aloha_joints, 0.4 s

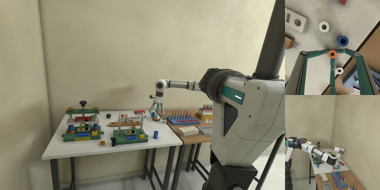R joints 114 120 -117 100 -103 84 -38, 228 -624 16, 0 0 -100, -93 -36 0, 30, tips 0 -22 199, 18 11 200, -18 11 200. Torso joints 360. Base. Camera 321 417 515, 3 -96 -28, -99 -7 10
[1.997, 2.101, -2.043, 1.750, -1.790, 1.474, -0.666, 0.17, 0.000, -0.022, 0.199, 0.018, 0.011, 0.200, -0.018, 0.011, 0.200, 0.360, 0.000, 0.000, 0.000]

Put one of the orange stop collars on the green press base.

[1.997, 2.101, -2.043, 1.750, -1.790, 1.474, -0.666, 0.06, 0.000, -0.008, 0.195, 0.000, 0.000, 0.193, -0.001, 0.001, 0.194, 0.360, 0.000, 0.000, 0.000]
